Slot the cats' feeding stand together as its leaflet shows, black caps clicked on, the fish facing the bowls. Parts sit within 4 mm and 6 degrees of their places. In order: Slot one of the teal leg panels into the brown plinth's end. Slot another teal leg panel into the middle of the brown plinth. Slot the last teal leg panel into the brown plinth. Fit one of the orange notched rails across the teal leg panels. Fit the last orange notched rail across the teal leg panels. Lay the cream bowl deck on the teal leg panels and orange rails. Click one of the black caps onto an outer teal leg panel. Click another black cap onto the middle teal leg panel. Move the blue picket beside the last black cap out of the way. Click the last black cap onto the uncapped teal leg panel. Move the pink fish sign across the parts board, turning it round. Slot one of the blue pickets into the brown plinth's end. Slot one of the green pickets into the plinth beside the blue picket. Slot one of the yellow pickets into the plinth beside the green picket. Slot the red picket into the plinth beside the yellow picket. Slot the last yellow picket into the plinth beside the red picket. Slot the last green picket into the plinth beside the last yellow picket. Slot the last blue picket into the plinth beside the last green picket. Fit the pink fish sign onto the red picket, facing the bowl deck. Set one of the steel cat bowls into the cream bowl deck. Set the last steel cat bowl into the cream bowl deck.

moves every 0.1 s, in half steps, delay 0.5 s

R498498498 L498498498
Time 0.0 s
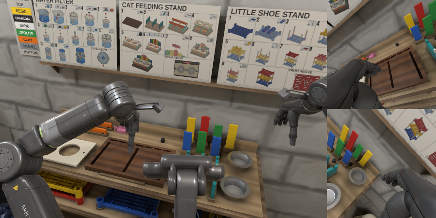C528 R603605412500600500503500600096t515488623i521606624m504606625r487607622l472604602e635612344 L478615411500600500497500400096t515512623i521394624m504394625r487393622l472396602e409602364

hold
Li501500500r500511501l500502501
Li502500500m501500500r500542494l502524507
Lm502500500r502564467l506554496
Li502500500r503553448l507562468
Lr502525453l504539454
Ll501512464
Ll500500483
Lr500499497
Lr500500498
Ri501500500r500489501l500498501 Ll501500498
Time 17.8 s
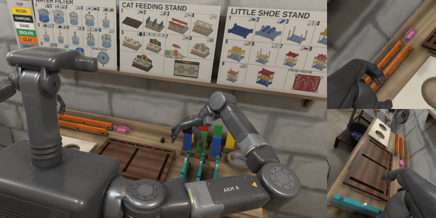C528 R527636435500600500410500543096t515488623i524605624m506606625r490540566l479539560e572611357 L379639489500600501446501416040t515481624i524425625m506426625r490459566l478461559e316611411

hold
hold
hold
hold
hold
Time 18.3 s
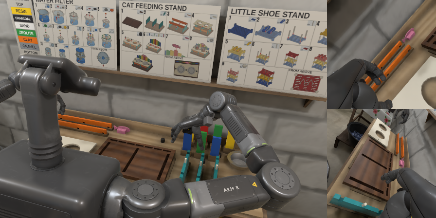C528 R527636435500600500410500543096t515488623i524605624m506606625r490540566l479539560e572611357 L379639489500600501446501416040t515481624i524425625m506426625r490459566l478461559e316611411

hold
hold
R499522498500492500500t500504501i500493501m500496500
R498548499500484500500t500510501i500487501m500490500
R498570499500478500500t500511501i500486501m500488500
R498578499500478500500t500512500i500488500m500488500
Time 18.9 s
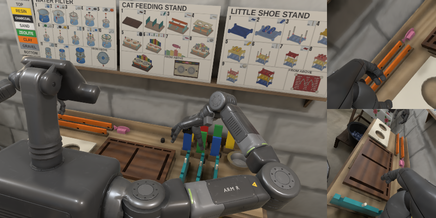C528 R527636435500600500410500543096t515488623i524605624m506606625r490540566l479539560e572611357 L379639489500600501446501416040t515481624i524425625m506426625r490459566l478461559e316611411

R499572498500484500500t500512500i500489500m500488500
R499554498500492500500t500513500i500489500m500488500
R499528498t500514500i500489500m500488500
Rt500512500i500488500m500488500
Rt500510500i500490500m500488500
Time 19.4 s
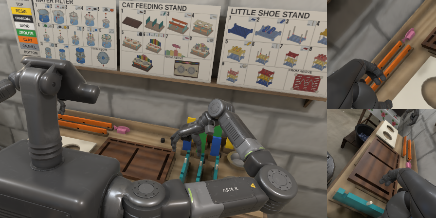C528 R527649435500600500405500531077t515499624i524590626m506594625r490540566l479539560e572616358 L379639489500600501446501416040t515481624i524425625m506426625r490459566l478461559e316611411

Rt500509500i500494500m500493500
Rt500502500i500497500m500495500
Rt500503500m500497500
Rt500501500i500498500m500498500
R501506498t500501500i500497500m500498500
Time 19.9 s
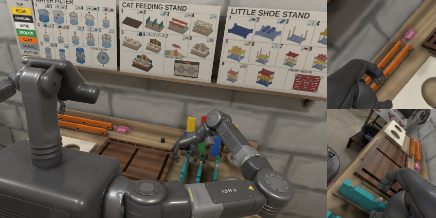C528 R526656435500600500404500527041t515518624i524572626m506575625r490540566l479539560e572619359 L379639489500600501446501416040t515481624i524425625m506426625r490459566l478461559e316611411

R501520498t500505500i500494500m500495500
R499530498i500494500
R499532498t500505500i500494500m500495500
R499524498t500505500i500494500m500495500e501502496
Rt500504500i500494500m500495500
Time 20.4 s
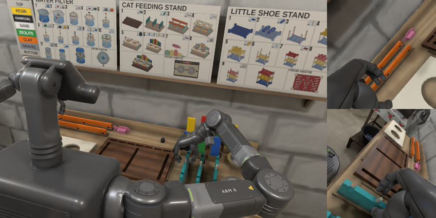C528 R526657435500600500404500527031t515523624i524568626m506570625r490540566l479539560e572619358 L379639489500600501446501416040t515481624i524425625m506426625r490459566l478461559e316611411

Rt500504500i500494500m500495500
Rt500504500i500494500m500495500
Rt500505500i500493500m500495500
Rt499500500i500498499m500495500
Rm500495500
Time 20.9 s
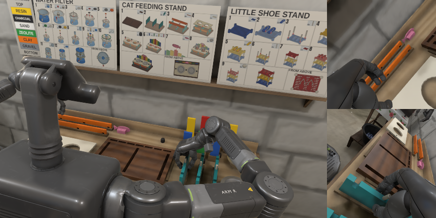C528 R526663435500600500404500527016t515530624i524559626m506562625r490540566l479539560e572620358 L379639489500600501446501416040t515481624i524425625m506426625r490459566l478461559e316611411

Rm500494499
Rt500508498i499495499m500499499
R501496498t501514497i499492499m500498498r500501498l500501498
R501482498t502519495i498490498m500496497r500500497l501500497
R499464498i497490496m500494496r500500497l501500497
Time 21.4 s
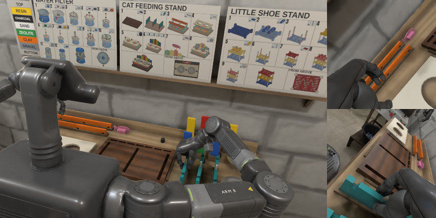C528 R526663435500600500404500527010t515530625i524555626m506555626r490540566l479539560e572620358 L379639489500600501446501416040t515481624i524425625m506426625r490459566l478461559e316611411

R498446499i497489496r500500497l501501497
R488440503m499494497r500500497l501500497
R458450512502498501500r500500497l500500498
R425466523504498505500r500500497l500500498
R403482531504500507500e482496555
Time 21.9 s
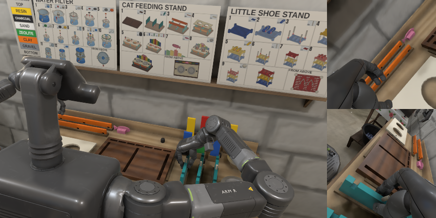C528 R527660435500600500404500527007t515532625i524554627m506555625r490540563l479539557e572619358 L379639489500600501446501416040t515481624i524425625m506426625r490459566l478461559e316611411

R395490533506500507500i497490496r500501497l500501498
R394496531506500507500
R394498531506500507500
R395498533506500507500t503516495r500501499l500501499
R395498533506500507500
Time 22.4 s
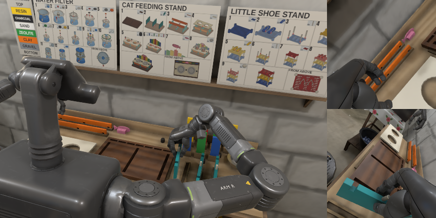C528 R513650439497600502404497527007t514532625i525553626m506555625r490540559l479540554e569617366 L379639489500600501446501416040t515481624i524425625m506426625r490459566l478461559e316611411

R395498533507500509500e455502564
R397496533507500509500t504516495i497489496r499501499l500501499
R396496531506500507500
R396498531506500507500
R397498533506500507500
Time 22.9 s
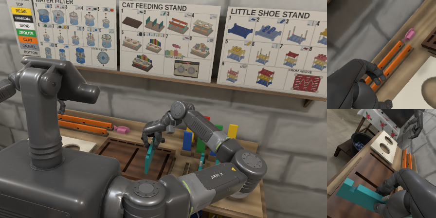C528 R486650448492599506404491526007t514532625i524553626m506555625r490541557l478541552e561619383 L378639489500600501446501416040t515481624i524425625m506426625r490459566l478461559e316611411

R397498533507500509500e434500555
R399498532507500509500
R405498530506500507500
R427510522504500505500
R454520513
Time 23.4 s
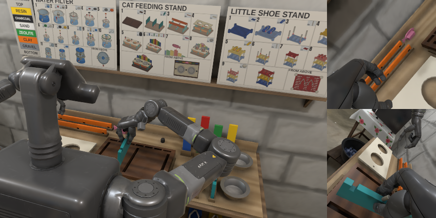C528 R458650458486598510405484525007t515532625i525553626m506555625r490542556l478542551e546620399 L378639489500600501446501416040t515481624i524425625m506426625r490459566l478461559e316611411

R483518505503502503500
hold
hold
R501496498t504517495i496488495m500495498r500501500
hold
